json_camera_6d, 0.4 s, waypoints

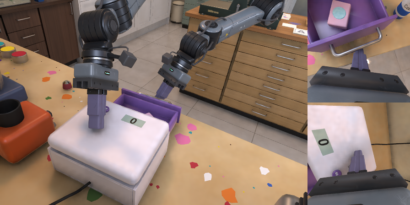R -125 45 471, -3 100 -1, -41 -2 -91, 0. L 15 -8 721, -53 82 22, -56 -53 64, 0. Camera 454, 7 -80 -60
{"right": {"position": [-0.125, 0.045, 0.471], "rotation": [0.912, 0.020, -0.410, -0.410, -0.017, -0.912], "gripper": 0.000}, "left": {"position": [0.015, -0.008, 0.721], "rotation": [-0.641, -0.220, -0.736, -0.556, -0.528, 0.642], "gripper": 0.000}}

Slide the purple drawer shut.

{"right": {"position": [-0.125, 0.048, 0.476], "rotation": [0.909, 0.016, -0.417, -0.416, -0.011, -0.909], "gripper": 0.000}, "left": {"position": [-0.015, 0.026, 0.672], "rotation": [-0.668, -0.175, -0.723, -0.556, -0.528, 0.642], "gripper": 0.000}}
